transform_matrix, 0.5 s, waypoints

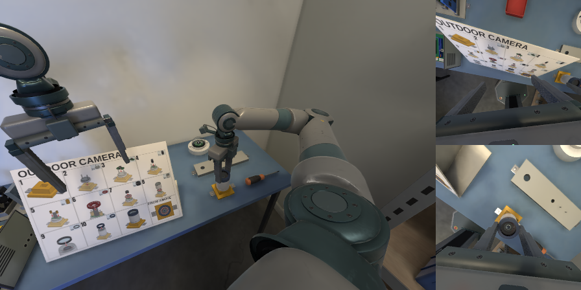R 396 -366 105, 0 0 -100, 17 -99 0, 58. L 522 -19 289, 0 0 -100, 0 -100 0, 128. Base. Camera 117 -63 568, 57 -56 -60, -70 -72 0
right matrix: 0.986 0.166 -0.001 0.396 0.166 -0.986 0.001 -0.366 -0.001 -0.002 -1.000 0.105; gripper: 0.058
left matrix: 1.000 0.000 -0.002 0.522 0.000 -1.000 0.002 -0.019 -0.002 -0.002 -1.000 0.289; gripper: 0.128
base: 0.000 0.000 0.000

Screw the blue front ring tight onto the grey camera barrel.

right matrix: 0.934 -0.357 0.001 0.396 -0.357 -0.934 0.001 -0.365 0.000 -0.001 -1.000 0.104; gripper: 0.050
left matrix: 1.000 0.000 -0.001 0.522 0.000 -1.000 0.001 -0.020 -0.001 -0.001 -1.000 0.289
